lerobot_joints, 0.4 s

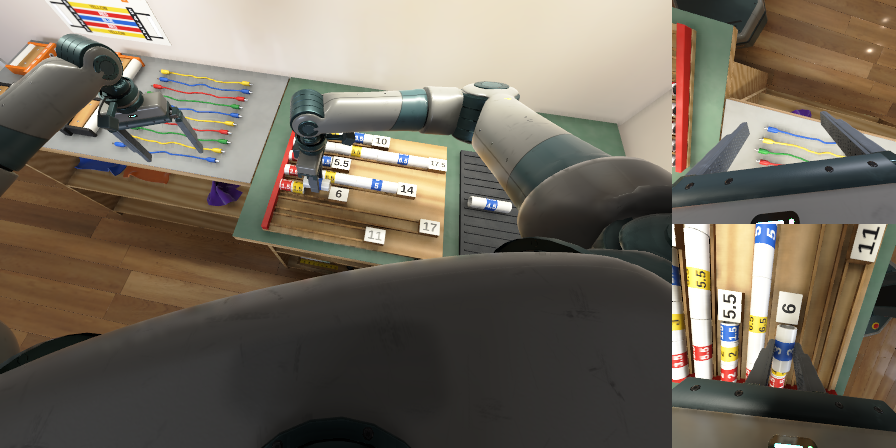R joints 61 22 -85 105 62 -91 14, 513 -40 878, 0 0 -100, -92 39 0, 32. L joints 62 45 -66 88 70 -92 39, 648 330 947, 0 0 -100, 0 100 0, 128. Torso joints 833. Base. Head -12 68. Camera 113 -11 1533, 37 -8 -93, -21 -98 0
{"right_j1.pos": 60.6, "right_j2.pos": 22.0, "right_j3.pos": -84.8, "right_j4.pos": 104.6, "right_j5.pos": 61.9, "right_j6.pos": -90.6, "right_j7.pos": 14.4, "right_grip.pos": 25, "left_j1.pos": 61.8, "left_j2.pos": 44.5, "left_j3.pos": -66.3, "left_j4.pos": 88.4, "left_j5.pos": 70.2, "left_j6.pos": -92.3, "left_j7.pos": 39.4, "left_grip.pos": 100, "t1.pos": 832.9, "forward.pos": 0.0, "left.pos": 0.0, "turn_left.pos": 0.0, "pan.pos": -12.0, "tilt.pos": 67.6}

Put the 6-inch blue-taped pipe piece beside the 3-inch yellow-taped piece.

{"right_j1.pos": 59.6, "right_j2.pos": 21.7, "right_j3.pos": -85.4, "right_j4.pos": 103.0, "right_j5.pos": 60.7, "right_j6.pos": -89.4, "right_j7.pos": 13.6, "right_grip.pos": 17, "left_j1.pos": 61.8, "left_j2.pos": 44.5, "left_j3.pos": -66.3, "left_j4.pos": 88.4, "left_j5.pos": 70.2, "left_j6.pos": -92.3, "left_j7.pos": 39.4, "left_grip.pos": 100, "t1.pos": 832.9, "forward.pos": 0.0, "left.pos": 0.0, "turn_left.pos": 0.0, "pan.pos": -11.9, "tilt.pos": 67.6}
